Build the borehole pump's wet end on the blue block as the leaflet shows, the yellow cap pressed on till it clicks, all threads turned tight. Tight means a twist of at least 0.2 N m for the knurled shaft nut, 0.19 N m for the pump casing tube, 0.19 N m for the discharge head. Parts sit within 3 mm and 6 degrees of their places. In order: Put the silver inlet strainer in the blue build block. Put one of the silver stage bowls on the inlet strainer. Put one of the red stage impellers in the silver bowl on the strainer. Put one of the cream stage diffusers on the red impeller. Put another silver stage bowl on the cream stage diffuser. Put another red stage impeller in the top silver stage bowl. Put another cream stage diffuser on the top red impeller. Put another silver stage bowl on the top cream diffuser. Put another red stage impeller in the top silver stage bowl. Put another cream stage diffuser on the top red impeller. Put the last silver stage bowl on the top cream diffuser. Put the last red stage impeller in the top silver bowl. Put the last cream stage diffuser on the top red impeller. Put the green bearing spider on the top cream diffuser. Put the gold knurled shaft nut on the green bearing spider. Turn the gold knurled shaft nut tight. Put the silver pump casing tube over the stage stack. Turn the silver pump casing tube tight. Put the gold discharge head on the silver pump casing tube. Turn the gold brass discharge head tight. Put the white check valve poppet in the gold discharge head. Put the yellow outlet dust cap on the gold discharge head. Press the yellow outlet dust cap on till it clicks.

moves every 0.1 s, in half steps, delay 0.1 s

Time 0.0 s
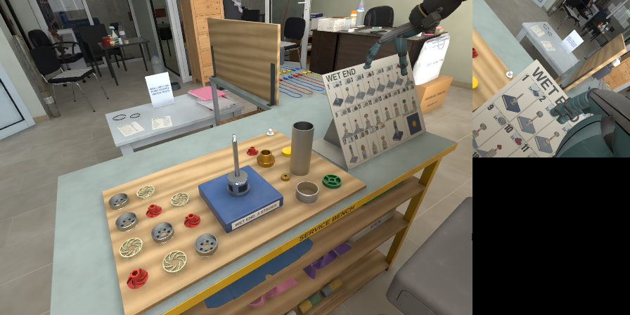C533 R595552420500600500443500582080t513490603i518589604m503590605e609494323

hold
B501504499
B505513497
B510526493
B514539490
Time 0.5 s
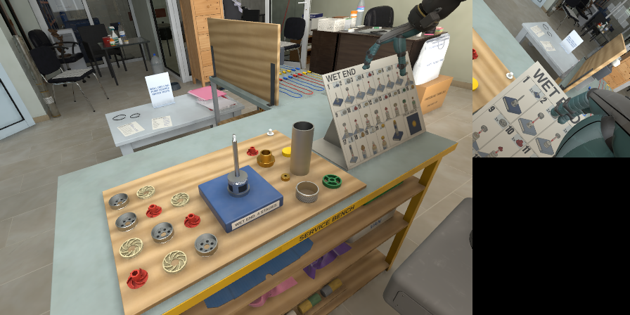C533 R593552419500600500443500582080t513490603i518589604m503590605e607494322

B518549487
B520555485
B522558484
B521558485
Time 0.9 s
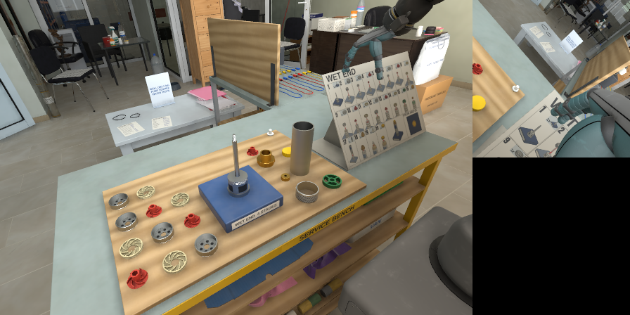C533 R576552414500600500446500584080t513490603i518589604m503590605e588494318

B520555486
B518548487
R502500502 B514539489
B510527493
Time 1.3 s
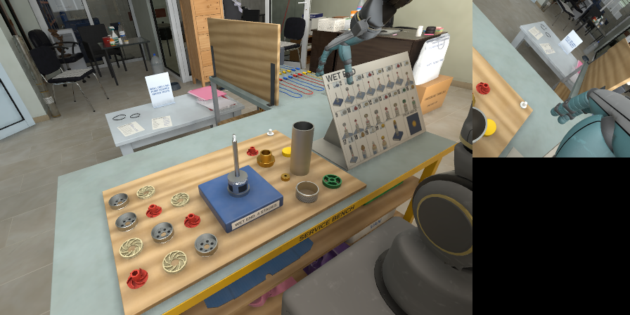C533 R557552410500600500450500587080t513490603i518589604m503590605e565494313

B505513497
hold
hold
hold
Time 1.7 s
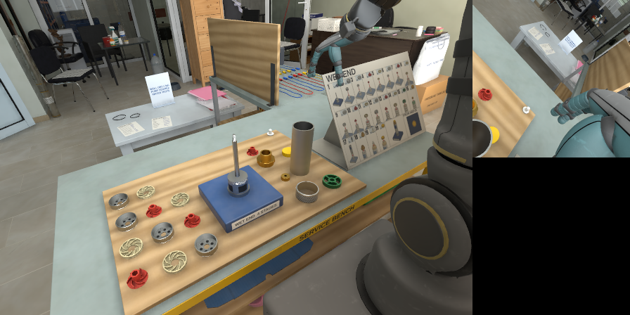C533 R554552410500600500451500587080t513490603i518589604m503590605e558494312

hold
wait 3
Rm500498500
Ri498500500m500483498
Ri496500500m500460486
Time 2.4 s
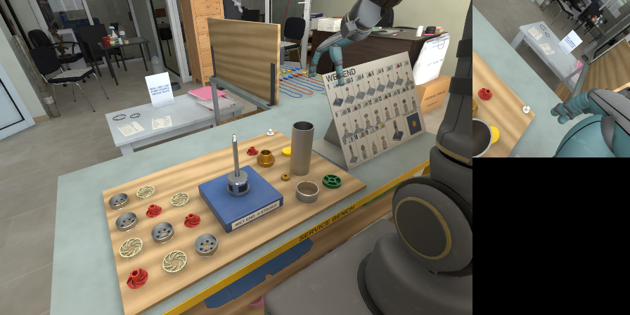C533 R554552409500600500451500587080t513490603i518589604m503589605e558494312

Ri496500500m501452466
Ri497500500m502465461
Rm502485471
hold
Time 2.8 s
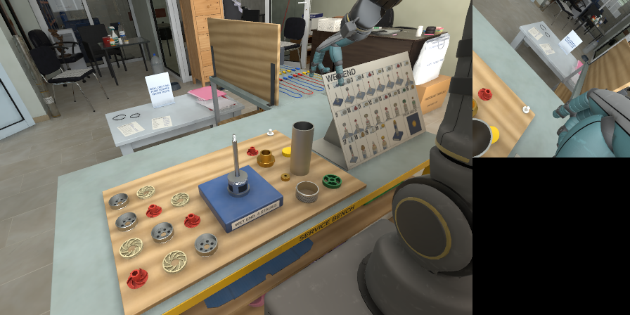C533 R554552409500600500451500587062t513490603i514589604m504540576e558494312

Rm500499495
Rt500501500i500499500
R497504486498500504500t500504501i500496501
R492510462494500508500t500505501i500495501
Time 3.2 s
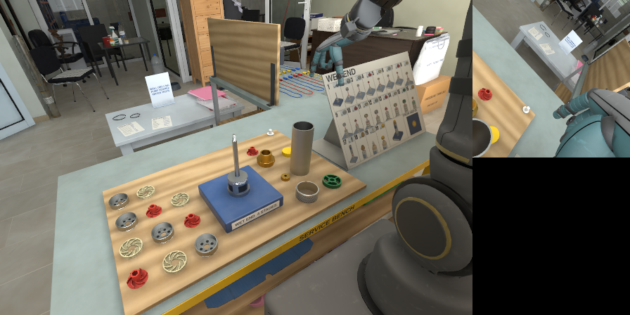C533 R554552409500600500451500587059t513490603i513588604m505536562e558494312

R487520430491500516500t500505501i500495501
R484530401485500525500t500513502i500487502m500500499
R481548387481498531500t500504500i500497500m500501500
R481564385479498533500t500508501i500492501m500500499
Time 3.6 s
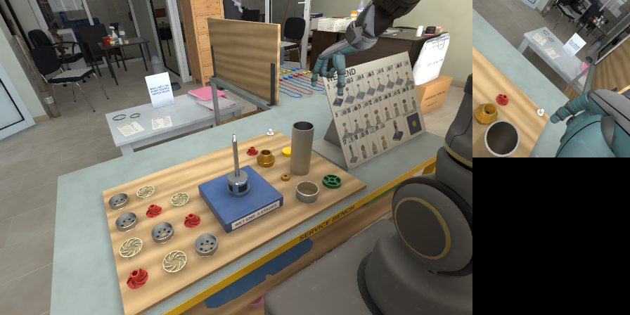C533 R551556398491599495451500587045t513499605i513578606m505536562e559493305

R484588401479498535500t500497499i500504499m500500501
R487606418479498535500
R492606442481500531500
R495592464485500525500
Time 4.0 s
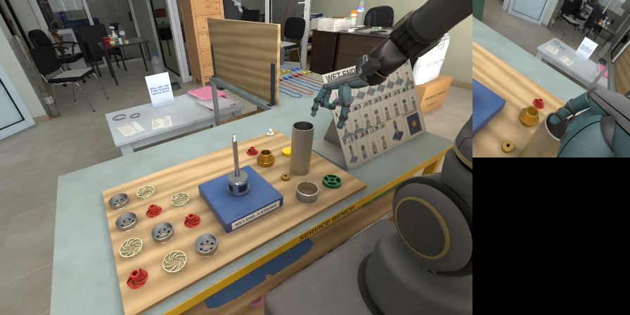C533 R548570381472595484450500586046t513499605i513580605m505536562e561492299

R497564482
R500536492494500508500
hold
hold
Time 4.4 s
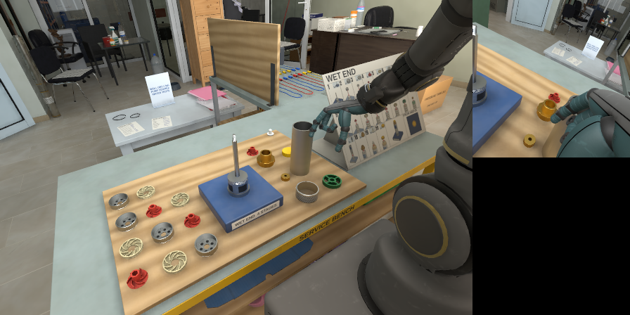C533 R547579378464591479450500587048t513498604i513581605m505536563e560493306

hold
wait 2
R500510502e500510500
R500526502e500526500
R500546502e500542502
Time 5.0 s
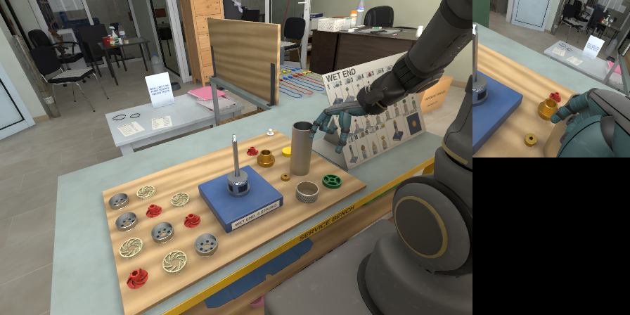C533 R547581378463591479450500587048t513498604i513581605m505536563e560493306

R500560502e498552506
R500564500e498556506
R498562500e498556504
R500556500e500556500
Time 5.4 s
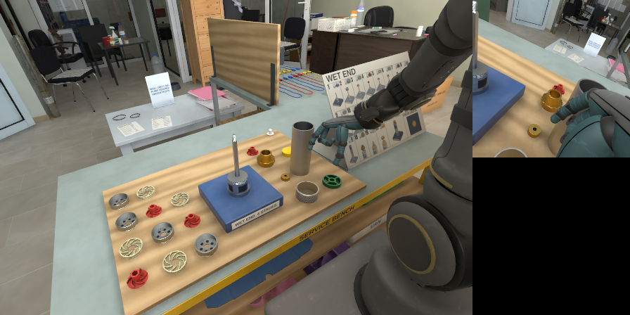C533 R547590378463591479450500587048t513498604i513581605m505536563e560501307

R500554502e500556498
R500556502e500556500
R500556502e500556500
R500548502e502554494
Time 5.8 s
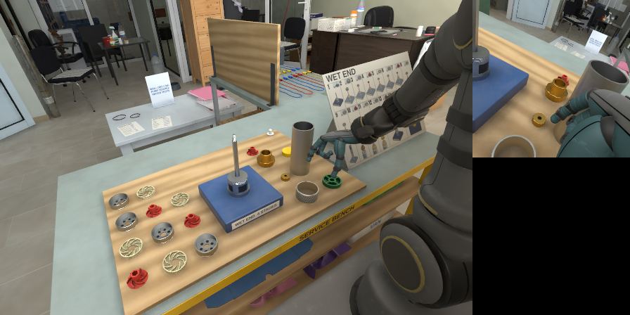C533 R547599378463591479450500587048t513498604i513581605m505536563e560510307

R500532500e502544490
hold
hold
hold
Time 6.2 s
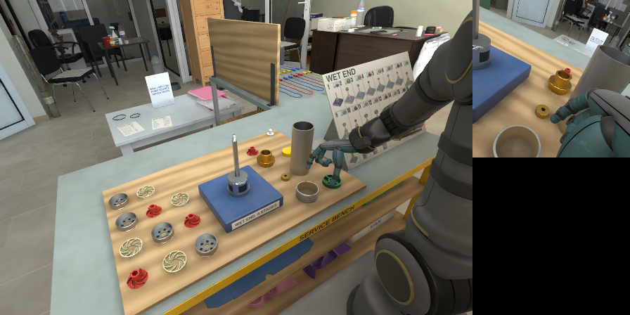C533 R547604378463591479450500587048t513498604i513581605m505536563e560517306

hold
R488512502
R478526501
R468540499
R468550497
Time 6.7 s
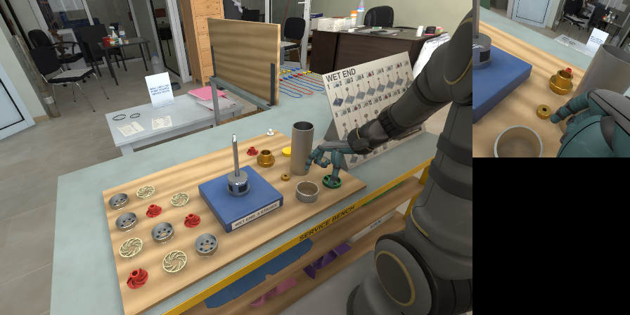C533 R546606378463591479450500587048t513498604i513581605m505536563e560517307

R472550495
R476546495
R484532497
hold
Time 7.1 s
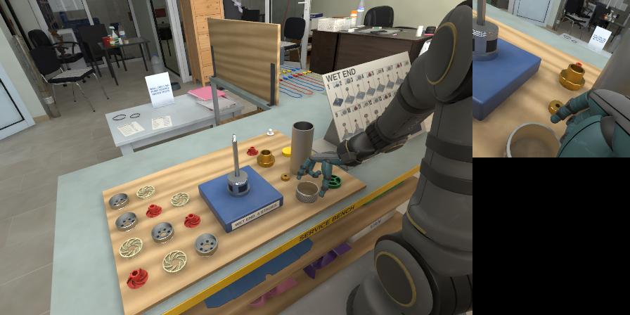C533 R541613377463591479450500586048t513498604i513581605m505536563e559518311

hold
hold
hold
Rt500503500i500496500
Rt500509500i500491500
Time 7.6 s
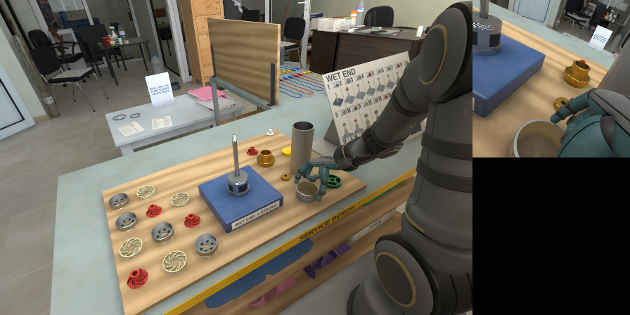C533 R540616377463591479450500587048t513498604i513581605m505536563e558519313

Rt500504500i500498500
Rt500507500i500494500m500500499
Rt500510500i500490500m500500497
Rt500511500i500489500
Rt500510500i500490500m500500497
Rt500511500i500490500m500500497
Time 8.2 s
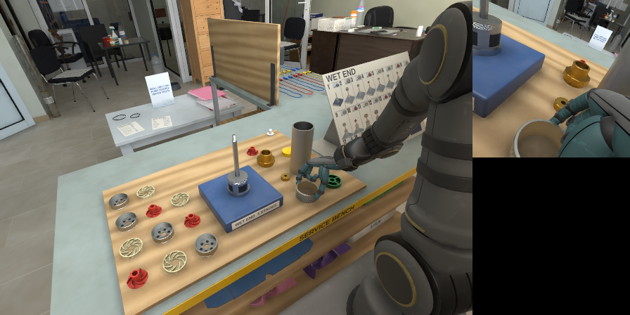C533 R540616377463591479450500587036t513505604i513573605m505537560e558519313

hold
Rm500500497
Rt501510500
hold
Rm500500498
R500488502
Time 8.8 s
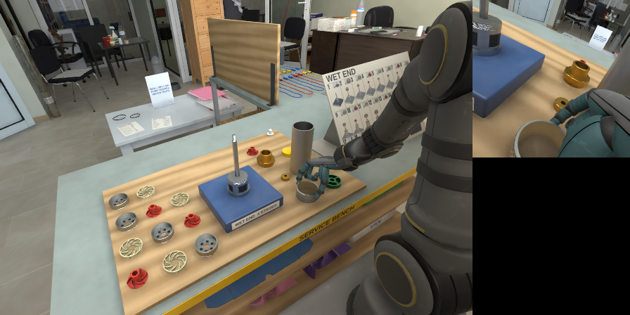C533 R540615377463591479450500587036t513506605i513573605m505537556e558519313

R500468502
R492436500i501490500m500501498
R480404501
R464382499
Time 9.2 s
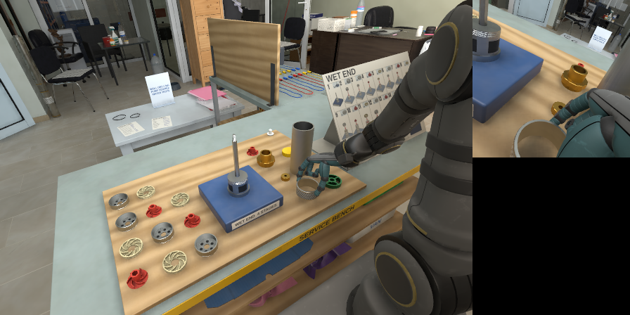C533 R540611377463591479450500587036t513505605i513573605m505537554e559518309

R450372500
R442368498
R436368499
R432370499
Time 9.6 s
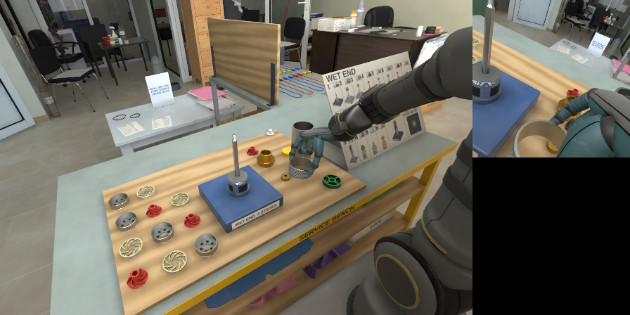C533 R533592377464591479450500586037t513505605i513573605m505538553e562517295

R424374499
R414384497
R400396498
R386422499
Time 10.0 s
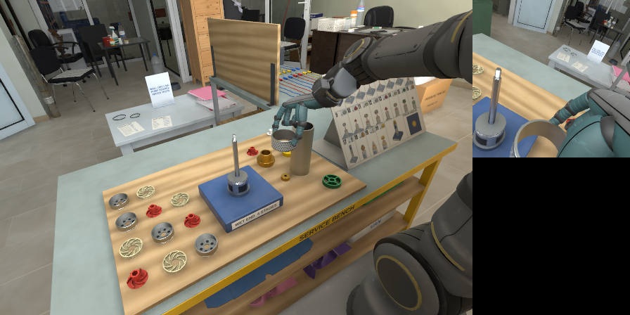C533 R521572376464591479450500586037t513505605i513573605m505538553e563517289

R370456497
R378498497
R402538498
R436572499
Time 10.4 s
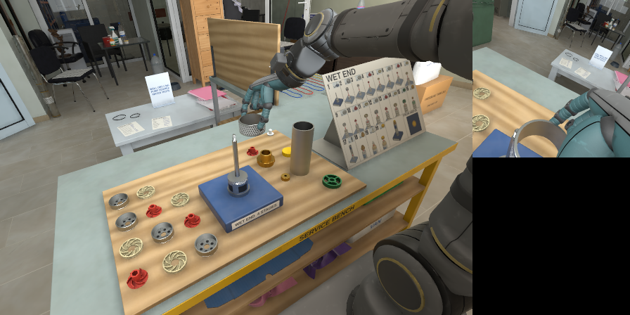C533 R502562376464591479450500586037t513505605i513573605m505538553e561517291

R466596499
R486612501
R498618500
R502610502
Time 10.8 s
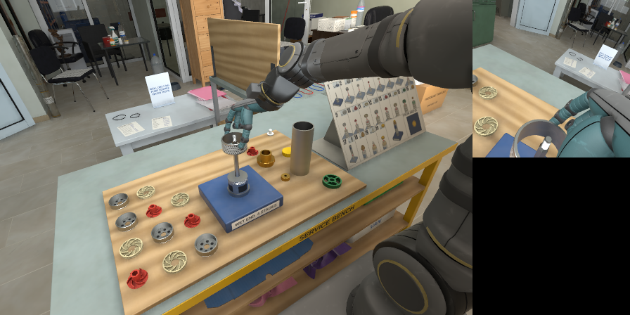C533 R494576376464591479450500586037t513505605i513573605m505538553e559517295

R502592502
R502564502
R502536500
hold
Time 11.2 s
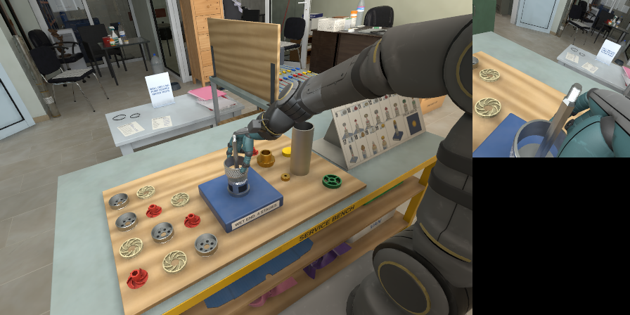C533 R494591376463591479450500586037t513505605i513573605m505538553e556517300

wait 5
R500498502
hold
hold
hold
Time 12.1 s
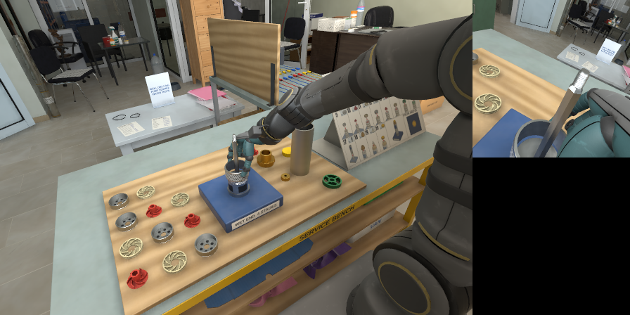C533 R494593376463591479450500587037t513505605i513573605m505538553e556517301

R500500502
R502502504
R502504504
R502508504
R500512502
R500514502
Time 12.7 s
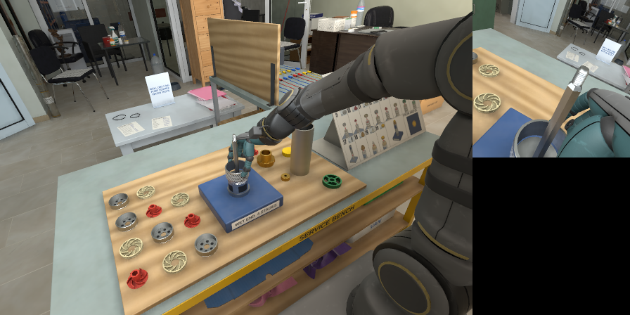C533 R494594376463591479450500587037t513505605i513573605m505538553e556517302

R500514500t500510500
R500514500
R500514500
R500514502
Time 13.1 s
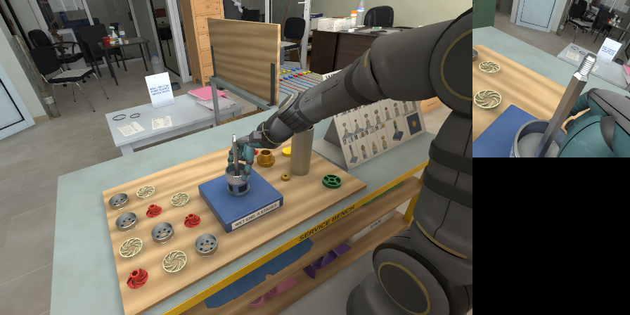C533 R494596376463591479450500587037t513505605i513573605m505538553e555517303

R502514502
R502514502
R502514500
R500514500
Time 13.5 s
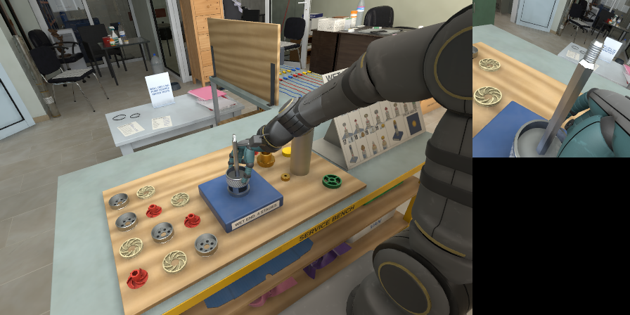C533 R494599376463591479450500587037t513505605i513573605m505538553e555517304

R500514500
R500512502
R500512502
R500514502
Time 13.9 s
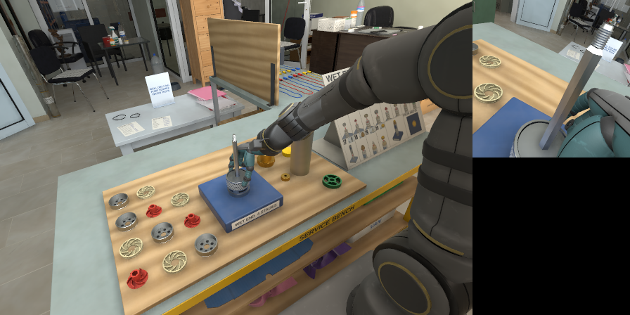C533 R494601376464591479450500586037t513505605i513573605m505538553e554517305

R500514502
R500514502
R500512502
hold
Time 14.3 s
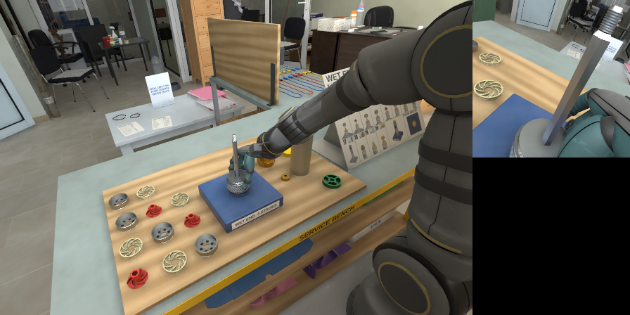C533 R494603376464591479450500587037t513505605i513573605m505538553e554517306

hold
R502500500
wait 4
Rt500505500i500495500
R500498500t500501500i500499500
Rt500499500i500501500
R500496502t500498500i500502500
